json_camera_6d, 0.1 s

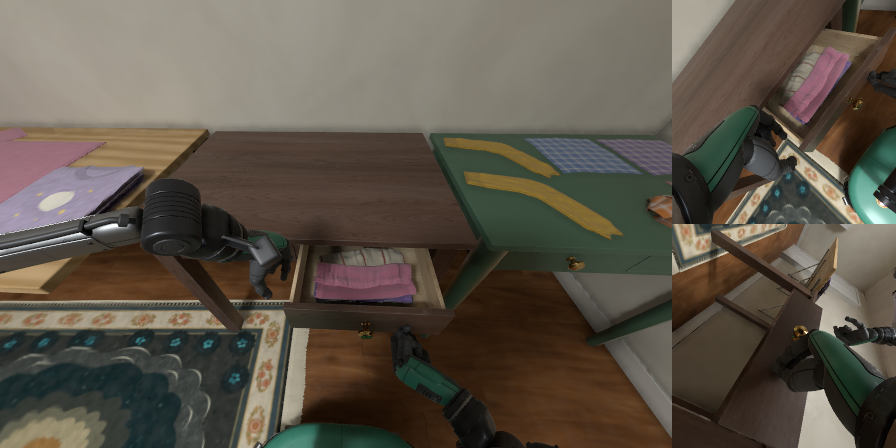R 155 237 495, 6 -58 81, -100 -1 7, 0, tips 16 47 122, 24 48 124, 6 44 121, -10 43 56, -22 42 51. L -111 109 413, 0 84 54, -43 49 -76, 18, tips 15 -24 124, 15 -70 125, 7 -43 74, -10 -41 66, -21 -39 59. Base. Head 3 32. Camera 1195, -1 -70 -72
{"right": {"position": [0.155, 0.237, 0.495], "rotation": [0.026, 0.814, 0.580, -0.998, -0.014, 0.066], "gripper": 0.000, "thumb": [0.016, 0.047, 0.122], "index": [0.024, 0.048, 0.124], "middle": [0.006, 0.044, 0.121], "ring": [-0.010, 0.043, 0.056], "little": [-0.022, 0.042, 0.051]}, "left": {"position": [-0.111, 0.109, 0.413], "rotation": [0.905, 0.227, -0.360, -0.426, 0.489, -0.761], "gripper": 0.018, "thumb": [0.015, -0.024, 0.124], "index": [0.015, -0.070, 0.125], "middle": [0.007, -0.043, 0.074], "ring": [-0.010, -0.041, 0.066], "little": [-0.021, -0.039, 0.059]}, "base": [0.000, 0.000, 0.000], "head": [0.052, 0.557]}

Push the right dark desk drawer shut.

{"right": {"position": [0.158, 0.216, 0.512], "rotation": [0.025, 0.809, 0.588, -0.997, -0.019, 0.069], "gripper": 0.000, "thumb": [0.021, 0.080, 0.101], "index": [0.018, 0.031, 0.115], "middle": [0.004, 0.032, 0.114], "ring": [-0.010, 0.043, 0.056], "little": [-0.022, 0.042, 0.051]}, "left": {"position": [-0.111, 0.109, 0.415], "rotation": [0.905, 0.227, -0.361, -0.426, 0.487, -0.762], "gripper": 0.018, "thumb": [0.015, -0.024, 0.124], "index": [0.015, -0.071, 0.125], "middle": [0.007, -0.043, 0.074], "ring": [-0.010, -0.040, 0.066], "little": [-0.021, -0.039, 0.060]}, "base": [0.000, 0.000, 0.000], "head": [0.052, 0.557]}
